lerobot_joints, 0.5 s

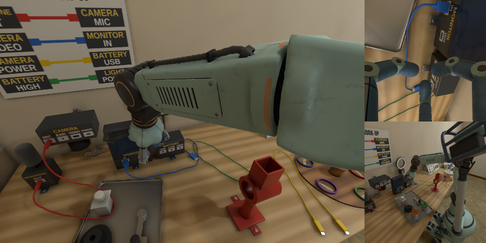R joints -28 -4 96 -16 59 54, 472 172 142, 32 2 -95, 88 -38 29, 21, tips 0 -18 132, 16 9 132, -16 10 132. Torso joints 25. Base. Camera 106 182 487, 78 -26 -56, -32 -95 0
{"j1.pos": -27.6, "j2.pos": -3.9, "j3.pos": 95.6, "j4.pos": -15.5, "j5.pos": 59.2, "j6.pos": 54.2, "grip.pos": 15, "thumb_x.pos": 0.0, "thumb_y.pos": -18.3, "thumb_z.pos": 132.2, "index_x.pos": 15.8, "index_y.pos": 8.9, "index_z.pos": 132.5, "middle_x.pos": -16.4, "middle_y.pos": 9.6, "middle_z.pos": 132.4, "t1.pos": 24.6, "forward.pos": 0.0, "left.pos": 0.0, "turn_left.pos": 0.0}

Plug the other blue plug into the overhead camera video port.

{"j1.pos": -12.7, "j2.pos": 0.4, "j3.pos": 89.7, "j4.pos": 5.8, "j5.pos": 66.5, "j6.pos": 14.5, "grip.pos": 15, "thumb_x.pos": 0.0, "thumb_y.pos": -19.1, "thumb_z.pos": 132.4, "index_x.pos": 15.3, "index_y.pos": 8.7, "index_z.pos": 132.0, "middle_x.pos": -16.5, "middle_y.pos": 9.8, "middle_z.pos": 131.9, "t1.pos": 24.6, "forward.pos": -0.1, "left.pos": 0.0, "turn_left.pos": 0.0}
